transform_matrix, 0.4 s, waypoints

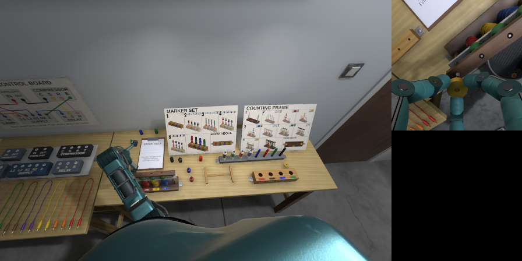R 553 20 985, 0 0 -100, -98 18 0, 22, tips 0 -19 151, 16 9 151, -17 10 152. Base. Head -35 52. Camera 91 -43 1726, 51 -35 -79, -57 -82 0
matrix: -0.177 -0.984 0.002 0.553 -0.984 0.177 0.001 0.020 -0.001 -0.002 -1.000 0.985; gripper: 0.022; thumb: 0.000 -0.019 0.151; index: 0.016 0.009 0.151; middle: -0.017 0.010 0.152
base: 0.000 0.000 0.000
head: -0.610 0.907

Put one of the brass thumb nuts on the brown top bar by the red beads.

matrix: -0.177 -0.984 0.002 0.553 -0.984 0.177 0.000 0.020 -0.001 -0.002 -1.000 0.969; gripper: 0.007; thumb: 0.000 -0.011 0.148; index: 0.007 0.004 0.147; middle: -0.007 0.003 0.146
base: 0.000 0.000 0.001
head: -0.608 0.907
